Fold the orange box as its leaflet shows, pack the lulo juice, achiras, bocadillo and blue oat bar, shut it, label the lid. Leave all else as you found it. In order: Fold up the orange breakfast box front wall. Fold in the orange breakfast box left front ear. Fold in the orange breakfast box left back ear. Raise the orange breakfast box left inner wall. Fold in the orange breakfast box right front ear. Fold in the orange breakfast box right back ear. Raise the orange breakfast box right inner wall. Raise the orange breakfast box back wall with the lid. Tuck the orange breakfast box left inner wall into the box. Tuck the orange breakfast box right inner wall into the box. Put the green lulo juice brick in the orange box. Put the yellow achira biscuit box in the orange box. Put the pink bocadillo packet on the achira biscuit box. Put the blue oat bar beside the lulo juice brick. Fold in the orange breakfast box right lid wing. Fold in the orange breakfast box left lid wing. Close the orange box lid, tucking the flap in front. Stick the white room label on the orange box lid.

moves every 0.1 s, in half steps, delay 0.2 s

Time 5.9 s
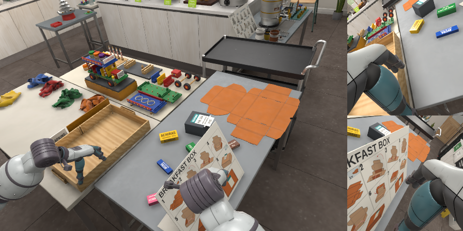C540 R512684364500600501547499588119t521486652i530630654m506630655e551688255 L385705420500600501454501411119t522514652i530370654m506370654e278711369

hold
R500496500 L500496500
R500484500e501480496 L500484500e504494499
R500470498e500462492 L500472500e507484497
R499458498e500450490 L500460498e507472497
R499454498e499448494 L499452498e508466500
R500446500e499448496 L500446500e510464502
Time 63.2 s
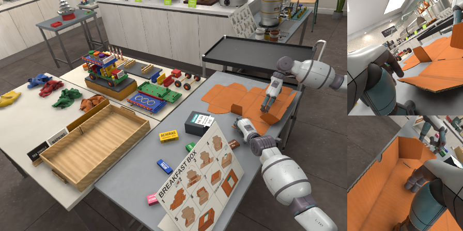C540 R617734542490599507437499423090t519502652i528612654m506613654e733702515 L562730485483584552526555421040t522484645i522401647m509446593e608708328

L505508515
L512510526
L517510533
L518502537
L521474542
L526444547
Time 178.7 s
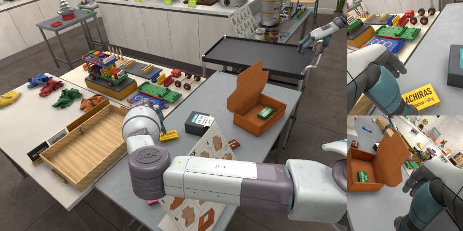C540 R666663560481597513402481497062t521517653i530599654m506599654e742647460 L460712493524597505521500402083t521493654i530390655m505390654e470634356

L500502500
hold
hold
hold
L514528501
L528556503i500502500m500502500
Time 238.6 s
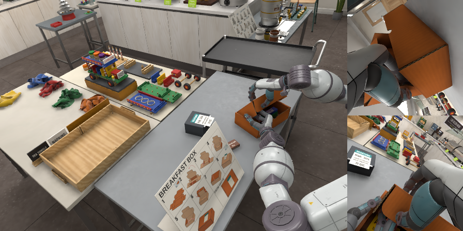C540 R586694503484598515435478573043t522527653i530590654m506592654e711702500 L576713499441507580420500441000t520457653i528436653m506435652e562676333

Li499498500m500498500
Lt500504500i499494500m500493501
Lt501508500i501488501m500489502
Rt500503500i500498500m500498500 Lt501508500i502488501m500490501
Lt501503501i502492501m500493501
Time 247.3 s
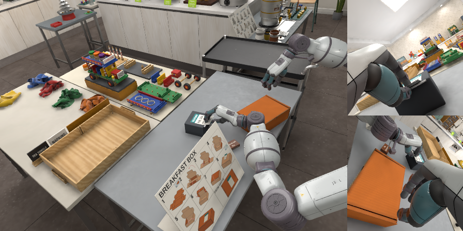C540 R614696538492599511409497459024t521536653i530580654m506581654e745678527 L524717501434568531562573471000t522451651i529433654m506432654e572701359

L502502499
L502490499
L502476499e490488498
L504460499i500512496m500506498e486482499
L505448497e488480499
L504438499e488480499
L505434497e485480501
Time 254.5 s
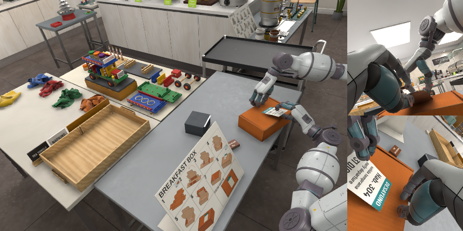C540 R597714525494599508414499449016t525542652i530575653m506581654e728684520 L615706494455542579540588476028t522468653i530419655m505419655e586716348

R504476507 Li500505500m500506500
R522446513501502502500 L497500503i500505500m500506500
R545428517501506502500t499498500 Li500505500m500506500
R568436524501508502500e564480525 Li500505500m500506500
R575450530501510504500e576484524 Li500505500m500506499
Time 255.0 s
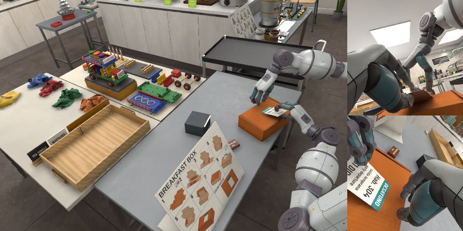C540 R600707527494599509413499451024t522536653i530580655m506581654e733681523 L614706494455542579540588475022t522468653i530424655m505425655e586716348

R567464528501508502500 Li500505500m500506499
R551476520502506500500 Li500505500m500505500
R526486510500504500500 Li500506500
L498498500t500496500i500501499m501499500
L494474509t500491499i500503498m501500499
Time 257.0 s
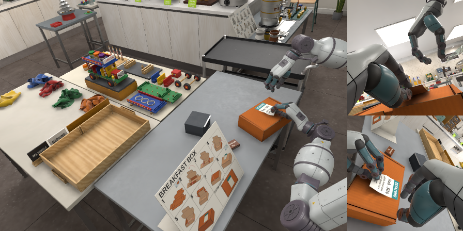C540 R617695533492599511410498457025t521535653i530580655m506581654e748678527 L612712504448542574542588479000t522455652i530440653m506438655e592723359

R439538453497488495500 L496502483498510500500
R430544447497486495500 L498500483499510498500
R441552453499490498500 L498500489500506498500
R462552470500494500500
R485534486
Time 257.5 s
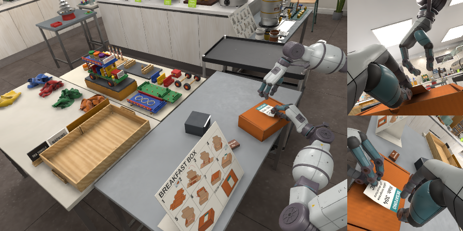C540 R603704523494599508414499449025t521535653i530580655m506581654e733682522 L611712501453543577541588476000t522455652i530441653m506438655e588719353

R497512497
hold
hold
Lm500507496
hold
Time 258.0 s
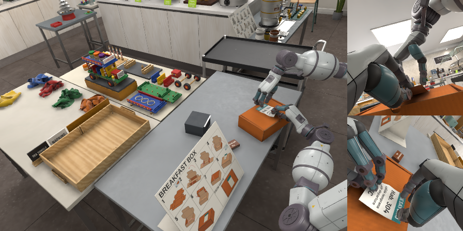C540 R600710520494599508415499448025t521535653i530580655m506581654e731684521 L611712501453542577541588476000t522455652i530441653m506438655e588719353

L502500499
hold
hold
hold
R503516495
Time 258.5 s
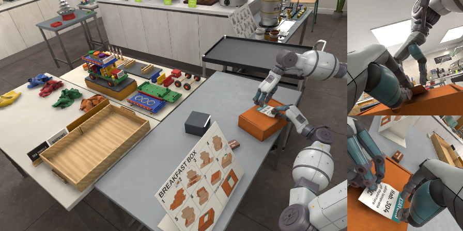C540 R600710520494599509415499448025t521535653i530580655m506581654e731684521 L612712500453543577541588476000t522455652i530441653m505439654e588719353

R507530489
R506534491
R503526497
R500522498i500501500
R500520500
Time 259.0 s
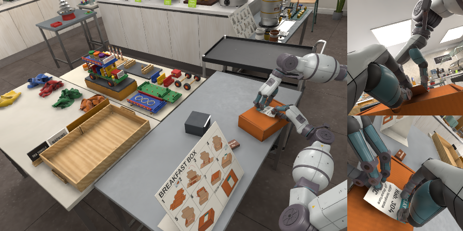C540 R601714519493599508415499448025t521535653i530580655m506581654e733687520 L612712500453542577541588476000t522455652i530441653m505439654e588719353

hold
Lt500490497i499506498m501505497
L498496501t500497499i500502499m500502499
Ri500502500 L495492503t500501500i500499500m500499500
Ri500502501 L495492503
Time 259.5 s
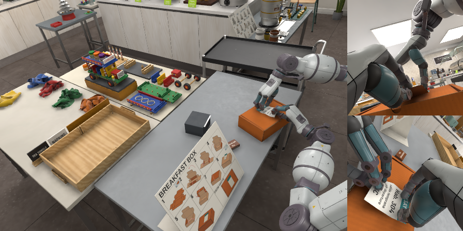C540 R601714518494599509415499448025t521535653i530580654m506581654e733687520 L612712500453542577541588476000t522456652i530441654m505439654e588719353

Rt501501501 L496494501t500499500
Rt501502500i500501500 L496494501t500499500
Rt501506499i500498500m500498500 L495494503t499501500i500499500m500498500
Rt501506498i500497499 L495496503t499505499i500494500m500495500
Rt501505499i500497500 L495498503t498510500i500488500m500488500
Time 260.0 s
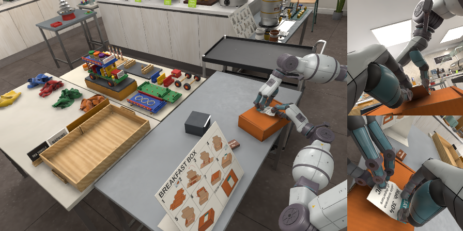C540 R601714518494599509415499448024t521536653i529580654m506581654e733687520 L611709501453543577541588476000t523457653i530439654m505438654e588718353

Rt501501500i500499500 L498498501t498513500i500486501m501487500
Rm500501500 Lt498512500i500487501m501488500
Rt501499500i501501500 L500500498t498508500
Rt501498501 L504500493
L509498490e495496495
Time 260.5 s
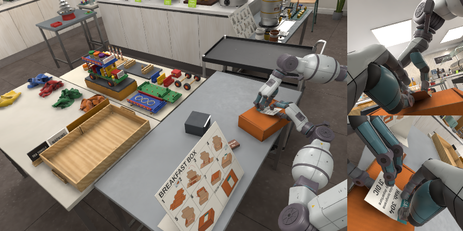C540 R601714518493599508415499448019t521539652i529579654m506580654e733687520 L610709501453542577541588476030t521473653i530423654m506422654e588718353

Rt500498501 L511498486t499498499
L512498484t499497499
L512498484t499496499
L509498488t499495499
Rt497496501 Lt499495499
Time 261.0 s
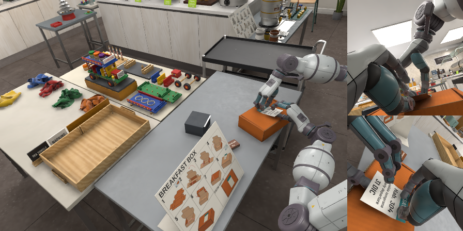C540 R601714518494599508415499448019t525540652i530579654m506580654e733687520 L612708499453542577541588477033t521474653i530421654m506420654e588718352

Ri499501501 Lt499495499
Lt499495499
Lt499495500
Lt500499501
Lt501500501
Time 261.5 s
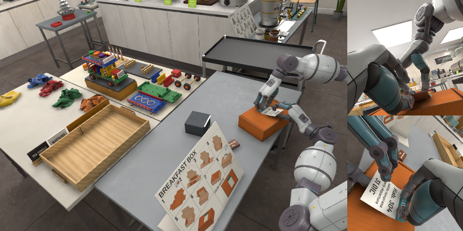C540 R601714518494599508415499448019t524540652i530578654m506580654e733687520 L613708497453542577541588477027t521468652i530421654m506420654e588718351

L497502503t501499500
Rt497496501
L500502500t500497500
L502502499t500497500
L503502497t500497500
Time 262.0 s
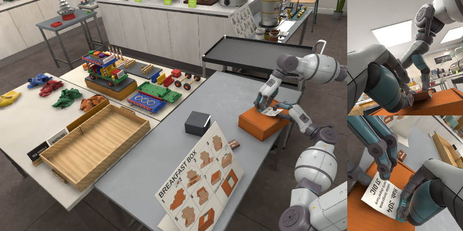C540 R601714518494599508415499448019t524540652i529578654m506580654e733687520 L613708497453542577541588477026t521467653i530421654m506420654e588718351

L503502495
L504502493
L506500493
L506500491
L507500489
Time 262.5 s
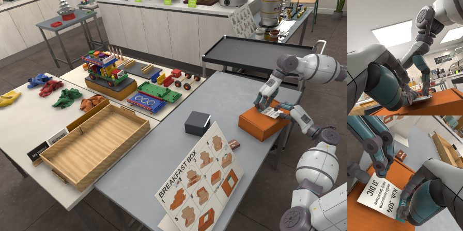C540 R601714518494599508415499448019t524540652i529578654m506580654e733687520 L615708495453542577541588476022t522463653i530421654m506420654e588718350

hold
hold
hold
hold
hold
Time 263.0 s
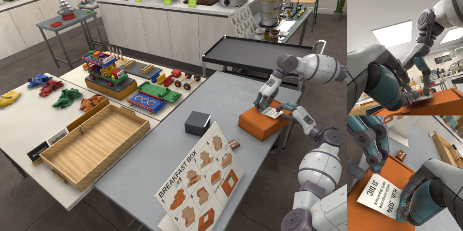C540 R601714518494599508415499448019t524540652i529578654m506580654e733687520 L616707493453542577541588476022t522463653i530421654m506420654e588718348

L497504503
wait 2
R500502500493500494500 L482492496488504505500t500502500i500499500m500499500e469470491
R499490496488500491500 L464480485474508512500t500503500i500497500m500498500e441436478
R497502493491500494500 L445468473461512516500t500504500i500496500m500497500e420400463
R499520494497500497500t500499500i501501500m500501500 L433462462454514514500t500502500i500498500e413376449
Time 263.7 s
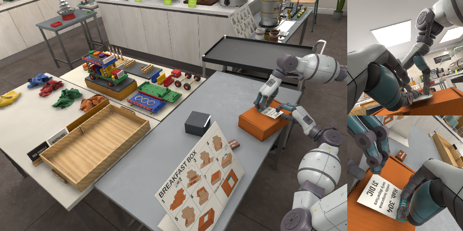C540 R601714518496600505415499448022t522537653i529579654m506580654e731686520 L613706492453545576538588471024t522464653i530420654m506420654e582712346

R503520495t500499500 L414458453455516506500t500504500i500496500m500496500e428368421
R503514497i500501500 L399460449462516497500t500502500i500498500m500498500e452370400
R503498495 L391464450465516494500t500505500i500495500m500495500e465362397
R507482489 L390464452465516492500t500502500i500498500m500498500e470350409
R518482477t502499500e519496508 L396464455467514490500t500504500i500496500m500496500e476338427
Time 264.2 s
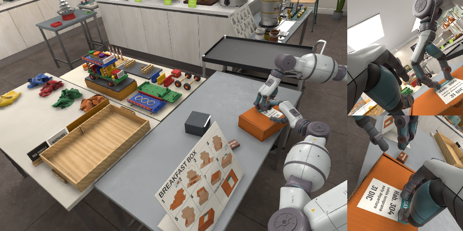C540 R601715516499600502415500448024t519536653i530580654m506581654e731686520 L592697481458568560525572435033t521469653i530415654m506415654e566677325

R526496467t501500500 L406466455469512491500t500501500i500499500m500499500e482332446
R521516474 L420470463475510492500t500505500i500496500m500496500e488338462
R509532488t499500500 L439478473481508493500t500505500i500496500m500495500
R500524498 L462488487488504497500i500496500m500496500
hold
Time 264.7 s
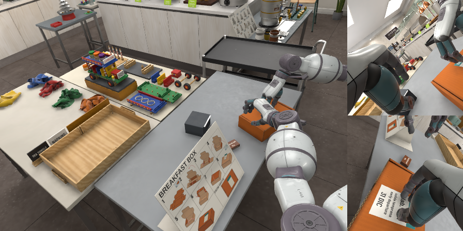C540 R606714510498600502415500448025t522535653i530581654m506581654e735688520 L567689469470585543520550416044t521474653i530410655m506410654e561635312

R503498495 L496504499
R509480488
R519478474
R530492460
R526518469
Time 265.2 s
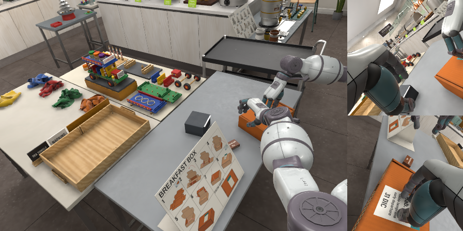C540 R607712508498600502415500448025t521535653i530581654m506581654e737688520 L564688468471587541519547414049t521477653i530407655m506407654e561631312

R511532486
R501526496
R500510500
R506486491502502500500t501500500
R517462479503506505500t501498500i500502500m500502500
